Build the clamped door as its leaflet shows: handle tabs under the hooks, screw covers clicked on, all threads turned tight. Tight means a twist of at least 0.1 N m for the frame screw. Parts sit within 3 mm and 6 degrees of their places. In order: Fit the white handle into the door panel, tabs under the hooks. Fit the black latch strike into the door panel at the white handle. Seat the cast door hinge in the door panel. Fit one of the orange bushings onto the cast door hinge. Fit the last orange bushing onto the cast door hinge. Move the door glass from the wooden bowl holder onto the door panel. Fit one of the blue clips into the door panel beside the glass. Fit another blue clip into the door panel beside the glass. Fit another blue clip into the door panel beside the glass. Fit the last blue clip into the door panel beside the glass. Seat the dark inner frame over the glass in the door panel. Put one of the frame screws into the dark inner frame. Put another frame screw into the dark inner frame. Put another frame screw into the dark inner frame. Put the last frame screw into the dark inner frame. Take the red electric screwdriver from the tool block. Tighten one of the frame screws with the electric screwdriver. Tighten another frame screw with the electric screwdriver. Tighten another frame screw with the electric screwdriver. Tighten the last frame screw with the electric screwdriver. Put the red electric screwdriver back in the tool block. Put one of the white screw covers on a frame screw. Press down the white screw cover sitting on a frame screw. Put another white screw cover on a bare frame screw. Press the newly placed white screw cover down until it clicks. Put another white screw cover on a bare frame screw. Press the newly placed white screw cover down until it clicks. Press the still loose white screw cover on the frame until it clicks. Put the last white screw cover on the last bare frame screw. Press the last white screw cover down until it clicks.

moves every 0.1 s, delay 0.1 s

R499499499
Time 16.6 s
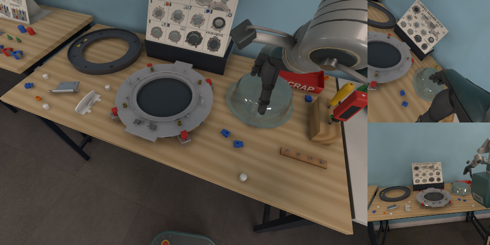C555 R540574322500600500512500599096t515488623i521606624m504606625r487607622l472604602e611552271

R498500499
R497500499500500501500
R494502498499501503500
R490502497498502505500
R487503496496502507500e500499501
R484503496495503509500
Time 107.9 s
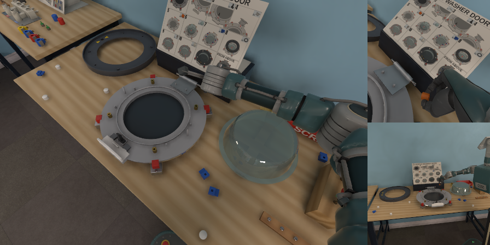C555 R518631381490597523530481593005t516532624i516559625m507545563r490543556l478542551e582577296

R493507504513512518500
R492508506515513519500
R494510508515512517500
R498510511513510514500
R504511513509507509500e492514497
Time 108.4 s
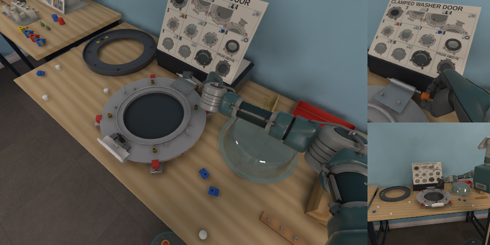C555 R514634386469582548555475579005t516532624i516559625m507545563r490543556l478542551e581590290

R508510514505504505500
R508506512502502502500
R505504508t500512497
hold
R500500500
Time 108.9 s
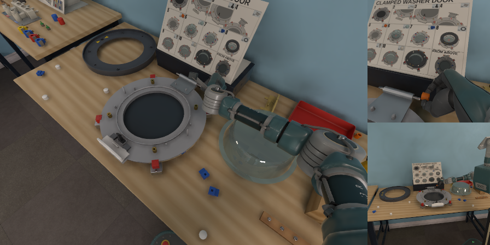C555 R518638392466576555562474574005t515532624i516559625m507545563r490543556l478542551e578594289

hold
hold
R500504500501499501500
R501509501502498502500
R501512502503498503500
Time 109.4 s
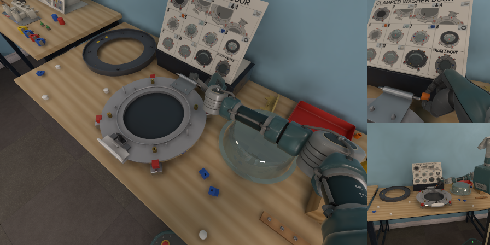C555 R518639393465576555561474575005t514532624i516559625m507545563r490543556l478542551e578594289

R500512503503497503500
R498509502502498502500
R497503502
Rt503512496i502491497
hold
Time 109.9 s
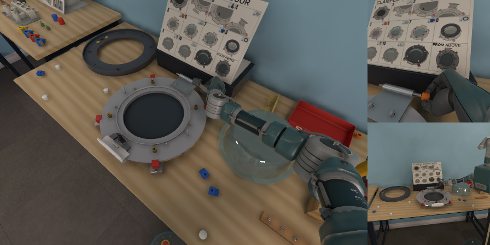C555 R517643394460572556560474576005t514532624i516559625m507545563r490543556l478542551e577597288

R499499499
hold
Rt501510497i501488496
R497499501
R495499502
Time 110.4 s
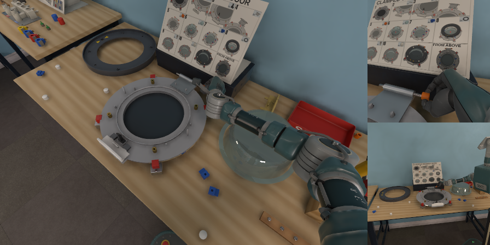C555 R517643395460573556560474576004t515533624i516559626m507545563r490543556l478542551e576597288

R494499503
R494500502
R495499502
R495499503
R495499503
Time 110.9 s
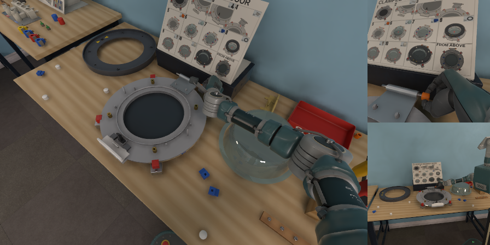C555 R515643396460573556560474576004t515532624i516559625m507545563r490543556l478542551e574598289

R494499503
R494499503
R495499502
R497499501
hold
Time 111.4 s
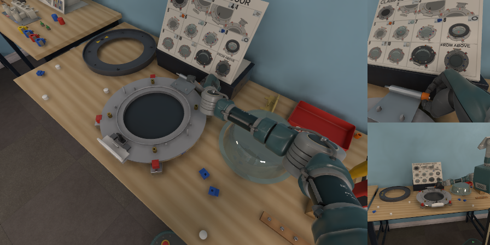C555 R513643398460573556560474576004t515532624i516559625m507545563r490543556l478542551e571598290

hold
R498500499t501508498i501492498
R498500498t500503499i500497499
Rt500499500i500501500
Rt500499500i500501500
R498500498t500498500i500502500
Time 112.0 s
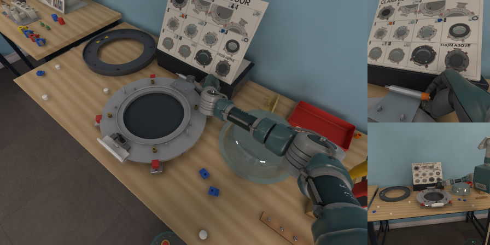C555 R512643398460572556560474576006t514531624i516560626m507545563r490543556l478542551e571598291

Rt500498500i499502500
Rt500495500i499506500m500500502r500499501l500499501
Rt501497500i500506499r500499502
Ri500504500m500499507r500498506l500499504
Rm500499504r500499505l501498505
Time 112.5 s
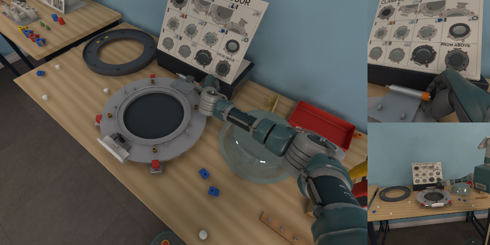C555 R512644398460573556560474576013t514527624i515566626m507545564r490542556l478541551e571598290

Rm500499507l501499506
Rm500500505r500498503
R499499498m500500505r500498503l501500503
R500497497r500499503
R502494495
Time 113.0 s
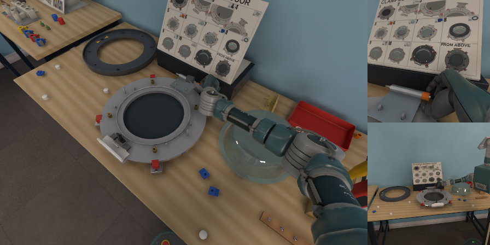C555 R512644397460573556560474576014t515526624i515568626m507543573r490539563l478539558e571598290

R506488492l500500501
R511482488499501501500t500497500i500502499r500501501
R519474485496502503500r500501501e527485494
R526468483493503506500i500502500e533478492
R535463482490504508500e537473489
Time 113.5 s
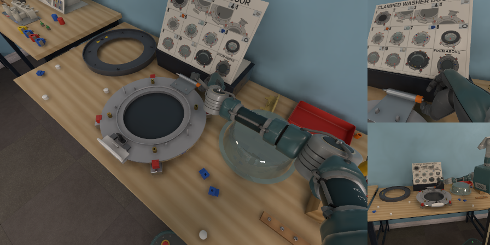C555 R517636393460573555562477575016t515524624i515569625m507543574r490540565l478539560e579595288

R542462482488505509500e538471486
R549468481487507510500e538471482
R553476479487507510500e536474478
R557486478488508509500e533478474
R559493476488508508500
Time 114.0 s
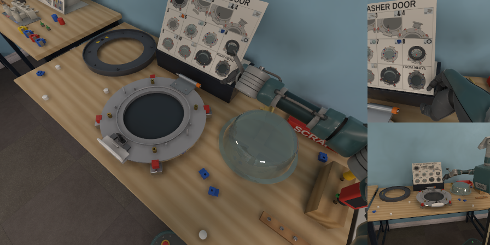C555 R540620384453576545571502570018t515523624i515570626m507543574r490540566l478539560e598581279

R560498475490509506500
R561499475492509504500
R561499475494509503500e522485468
R561498475495508503500e520484467
R560498475496508502500e517485468
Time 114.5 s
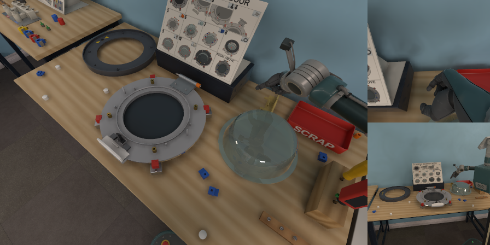C555 R572619372452578540580520557018t515523624i515570626m507543574r490540566l478539560e612573263

R560499475496509501500e514488469
R560499475497509500500e512487470
R560499475499509500500
R560499474499509499500
R560499474500509499500
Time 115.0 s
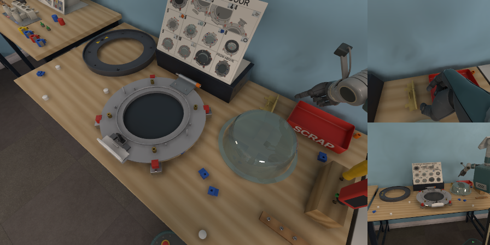C555 R604619360457579543587525542018t515523624i515570626m507543574r490540566l478539560e620566246

R560499474501509498500
R559499474503509497500
R559500475505509496500
R557504475507509495500
R552514476508508493500
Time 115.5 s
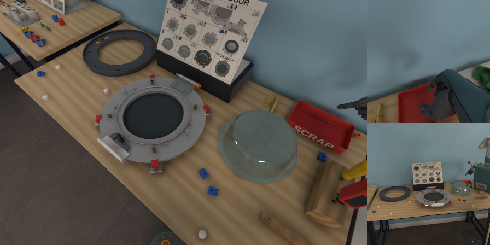C555 R637619348467579552594520528018t515523624i515570626m507543574r490540566l478539560e622561233

R547524478509508493500
R542536482510507493500
R538544484510506493500
R530546487509504494500
R523540490508504495500
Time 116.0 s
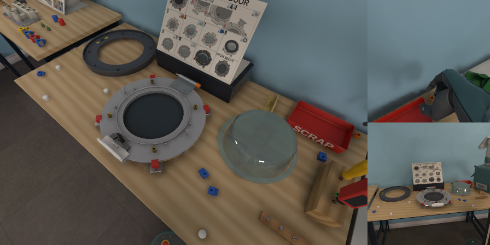C555 R662634338483572567598506518018t515523624i515570626m507543574r490540566l478539560e622563229

R515529492505503497500
R509519494503502498500
R504508497
R500503498501501499500
hold
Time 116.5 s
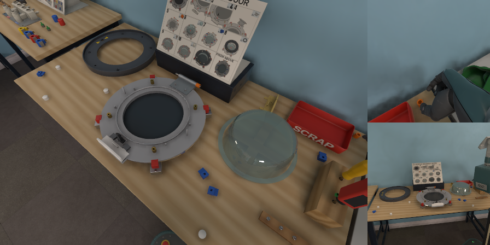C555 R671648335489567573599501515018t515523624i515570626m507543574r490540566l478539560e620574231

hold
R496504503
R493510506e495517506
R492514510
R493515511t500503500i500497500
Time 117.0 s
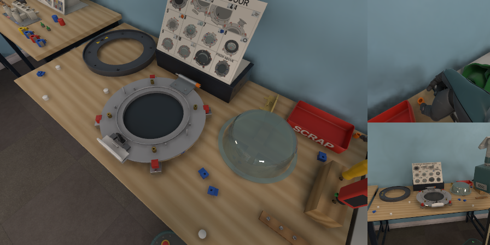C555 R670650336489567574599500514018t515523624i515570626m507543574r490540566l478539560e619577232

R495511511t500505500i500494500
R497508507t500505500
R498503503t500504500i500494500
Rt500504500i500494500
Rt500504500i500494500
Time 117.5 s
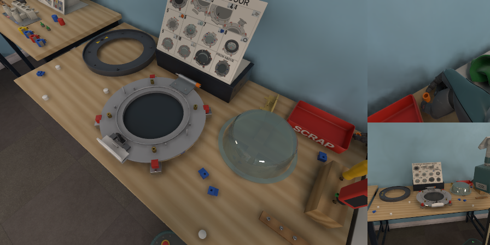C555 R668656341489567574599500514010t515528624i515564626m507543574r490540566l478539560e616584237

Rt500504500i501494500
Rt500501500i500497499
Rt500505499i501494498m500500499r500500499l500500499
R499499499t501509497i502490496m500500497r500500497l501500497
Rt501510497
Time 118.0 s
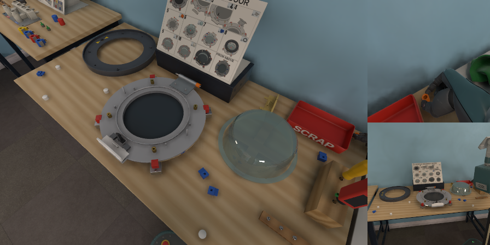C555 R668656341490567574599500514006t515530625i516559626m507543574r490540566l478539560e616584237

Rt501511497i502489497m500500497r500500497
Ri501490497m500500497r500500497l501500497
Rm500500497
Rm500500497r500500497
Rm500500497r500501497l500500498
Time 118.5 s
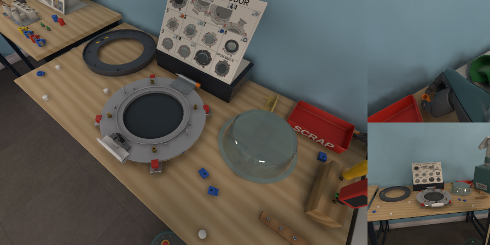C555 R668656341490567574599500514005t515531624i516558626m507544569r490540561l479539555e616584237

hold
R499498499m500500497r500501498l500501498
R499495498
R498489498m500500497r499501498
R496478497497500501500m500501498l500501499
R493467496494499502500
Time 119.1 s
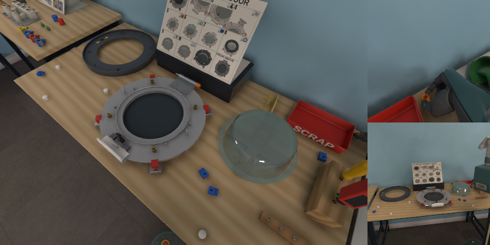C555 R668654341490567574599500514005t515531624i516558626m507544564r490541557l479540552e617582236

R491458493490498503500
R487457490488497505500t502511497r500502499l500501499
R484455488485496506500
R478455487480494508500
R469460486477491508500
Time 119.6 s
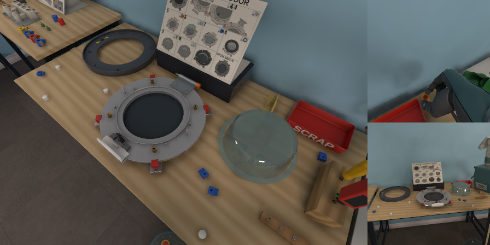C555 R664634337484578561598508516005t515531624i516558626m507545563r490543556l478542551e622562230

R460472486476488507500
R454483488476485503500
R448492491477483498500
R442497496480481493500
R438500504484480488500
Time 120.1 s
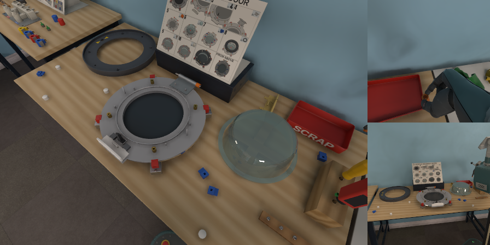C555 R644622329471594520593523530005t516531624i516558626m507545563r490543556l478542551e623558229

R439505512488480484500e497511527
R443514520492481481500e495514534
R450525525496484479500
R456538527499487480500
R462545525501490481500
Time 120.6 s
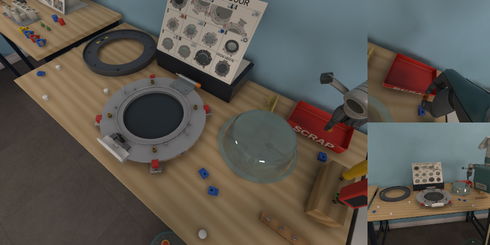C555 R616628335498600495583504556005t516531624i516558626m507545563r490543556l478542551e621564243

R469544522502491483500
R476536517502493487500
R484525511501496491500
R490514506501498495500
hold
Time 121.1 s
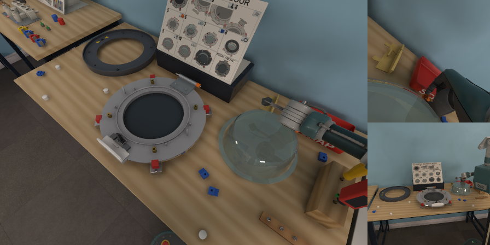C555 R603647345525597499572483567005t515532624i516559626m507545563r490543556l478542551e612578259

R494502500500499499500e499499503
R496500499
hold
hold
R497499498
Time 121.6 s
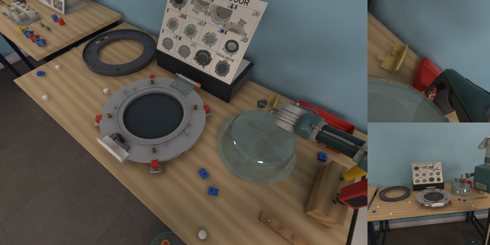C555 R601649346526596499571481568004t515532624i516559626m507545563r490543556l478542551e611579261

R497495498e500495500
R497488499e500488500
R498480499e500482500
R499475499e501479499
R500473499e501478499
